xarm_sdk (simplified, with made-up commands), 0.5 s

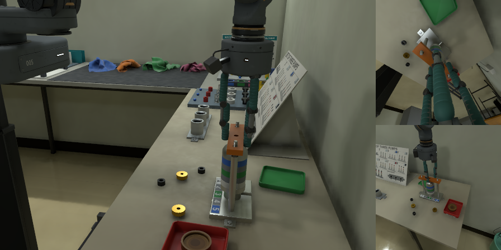R 658 -53 167, 0 0 -100, 100 0 0, 47. Base. Camera 658 -694 429, -17 92 -36, 98 18 1
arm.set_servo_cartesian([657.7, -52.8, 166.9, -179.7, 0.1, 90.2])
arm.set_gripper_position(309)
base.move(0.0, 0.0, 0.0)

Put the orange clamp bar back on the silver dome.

arm.set_servo_cartesian([658.1, -52.9, 158.1, -179.8, 0.1, 90.2])
arm.set_gripper_position(279)
base.move(0.0, -0.2, 0.0)
